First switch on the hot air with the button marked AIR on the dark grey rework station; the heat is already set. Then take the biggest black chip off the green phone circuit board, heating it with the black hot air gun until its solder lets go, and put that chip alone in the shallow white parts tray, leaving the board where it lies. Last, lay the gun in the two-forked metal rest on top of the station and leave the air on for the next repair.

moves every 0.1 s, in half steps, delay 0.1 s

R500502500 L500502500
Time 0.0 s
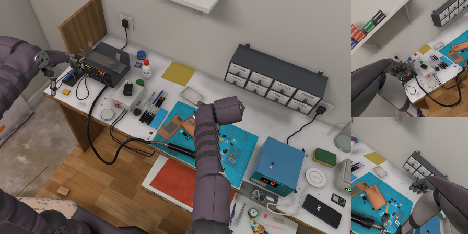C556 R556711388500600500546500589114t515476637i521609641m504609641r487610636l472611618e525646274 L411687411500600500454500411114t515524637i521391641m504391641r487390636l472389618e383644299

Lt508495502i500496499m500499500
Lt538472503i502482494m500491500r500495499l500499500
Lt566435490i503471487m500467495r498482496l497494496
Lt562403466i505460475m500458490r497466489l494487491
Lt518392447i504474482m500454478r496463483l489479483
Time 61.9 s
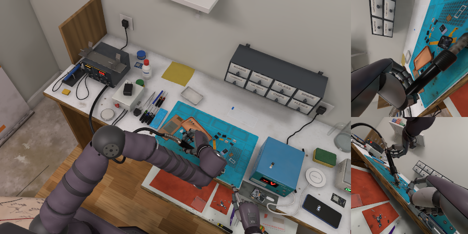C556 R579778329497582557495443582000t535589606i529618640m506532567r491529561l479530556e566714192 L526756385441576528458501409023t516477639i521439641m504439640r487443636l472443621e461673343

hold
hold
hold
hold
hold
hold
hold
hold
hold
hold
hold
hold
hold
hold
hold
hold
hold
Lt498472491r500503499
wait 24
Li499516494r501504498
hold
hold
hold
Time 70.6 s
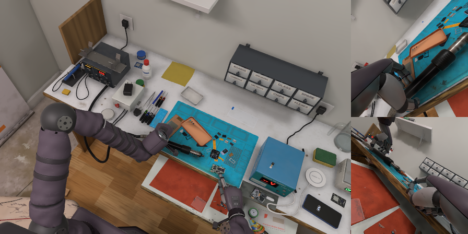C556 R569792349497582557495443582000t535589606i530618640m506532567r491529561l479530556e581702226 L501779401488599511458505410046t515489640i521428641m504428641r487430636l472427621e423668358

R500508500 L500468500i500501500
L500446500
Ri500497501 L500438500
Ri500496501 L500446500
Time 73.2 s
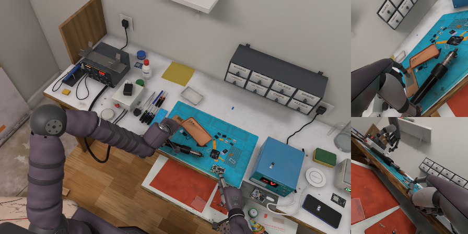C556 R569793349497582558495442581000t535589606i530618640m506532567r491529561l479530556e581704226 L507765398490599511442503419047t515500638i515412641m506465580r491468570l478468562e420661351

Ri499492503 L572498465495548499500t500498496i500509488
L577504465495548499500t500498495i500504492
L580510462493548500500t500498497i500500501
L582510461493546500500t500493496i500503502m500500498r500500498l500500499
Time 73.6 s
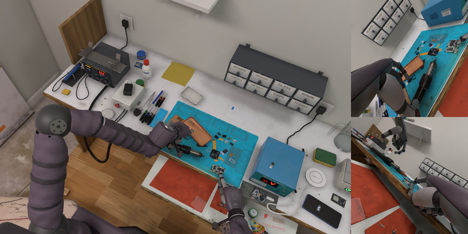C556 R569793349497581558495442581000t535589606i530618640m506532567r491529561l479530556e581704226 L520765392493599511422501438035t515494628i515422629m506465580r491468570l478468562e423663353

L581512460495546499500t500499501i500503499m500500499r500500499l500501500
Ri499491503 L582512459495546499500t500496502i500508496m500500498r500500498l500500498
L582512461495548499500t500492501i501511495m500500496r500500496l500500497
L583512463494546497500t501487499i502513496
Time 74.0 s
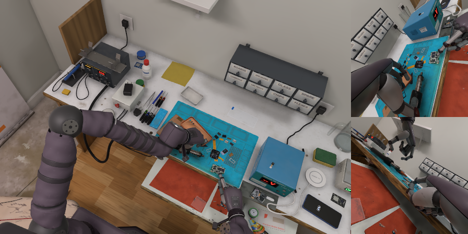C556 R569793349497581558495442581000t535589606i529618640m506532567r491529561l479530556e581704226 L534767385495600509408499461028t515489627i515428628m506465578r491468569l478469561e430666355

L582512461494548497500t501492498i501507497m500500496r500499496l500499497
L582512461495546499500t500508496i499491498m500500504r500500504l500500503
L580512462495548499500t499513499i498487501
L577514465495548499500
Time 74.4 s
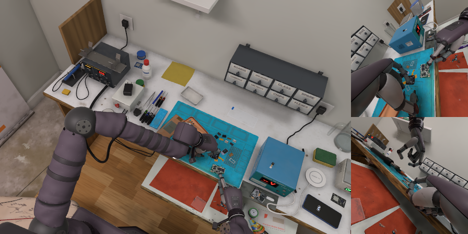C556 R569793349497581558495442581000t535589606i529618640m506532567r491529561l479530556e581704226 L548768378498600506401499487021t516484624i516431624m506465577r491468567l478468560e438674359

L568518470495548499500
L556524477496546500500i500499501
L544530484495546499500
L532536488495544499500
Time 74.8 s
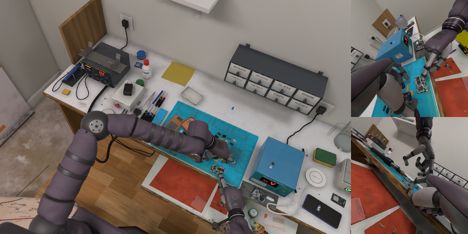C556 R569793349497581558495442581000t535589606i529618640m506532567r491529561l479530556e581704226 L559771373499600503401499515033t515492625i515424626m506464580r491468570l478468562e445689366

L525540492495538499500
L519542493496528500500e523572512
Ri499491503 L511542496497516499500
L505538497
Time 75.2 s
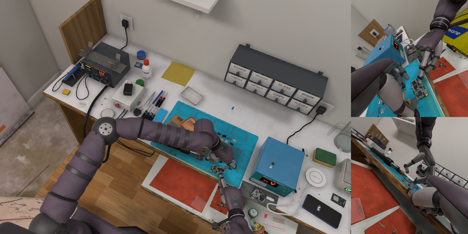C556 R569793349496581558495442581000t535589606i529618640m506532567r491529561l479530556e581704226 L564777371500600500406500535033t515492625i515424626m506464580r491468570l478468562e450703369

L502532499
L500522500
hold
hold
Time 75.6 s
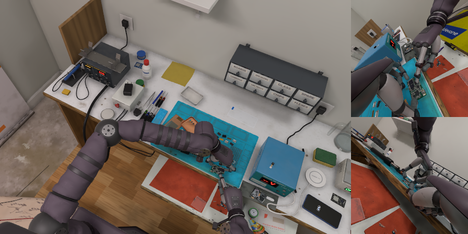C556 R569793349496581558495442581000t535589606i529618640m506532567r491529561l479530556e581704226 L564782370500600500407500537033t515492625i515424626m506464580r491468570l478468562e451708370

hold
Ri499490503
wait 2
L501504502
L501508502
R499508498 L500512500
L500514500
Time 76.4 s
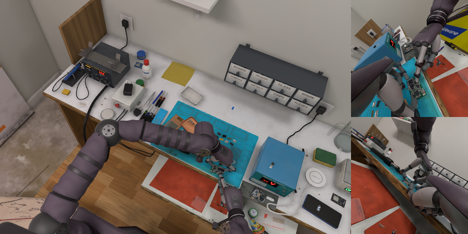C556 R569793349496581558495442581000t535589606i529617640m506532567r491529561l479530556e581704226 L564783371500600500407500537033t515492625i515424626m506464580r491468570l478468562e452708370

L498514501
L498512501
R500508500i500491502 L498510501
hold
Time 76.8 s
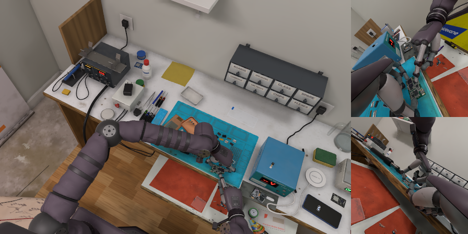C556 R569793349497581558495442581000t535589606i529617640m506532567r491529561l479530556e581704226 L564784371501600500407501537032t515492625i515425626m506464580r491468570l478468562e452709370

Li500499501
Li500498501
Ri499490503
hold
Ri499489504 Lt500498498i499500500
Lt500495498i500503499m500500498r500500498l500500499
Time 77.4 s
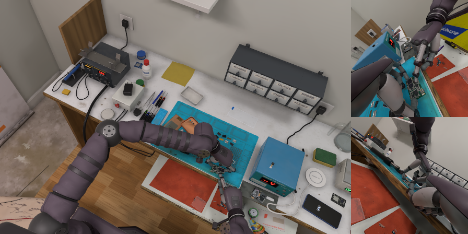C556 R569793349497581558495442581000t535589606i530617640m506532567r491529561l479530556e582704226 L564784371501600500407501537032t515492625i515425625m506464580r491468570l478468562e452709370

Li500504499m500500496r500500496l500500497
R499508498i499490504
Lm500500496r500499496l500499497
Lm500500496r500499497l500499497
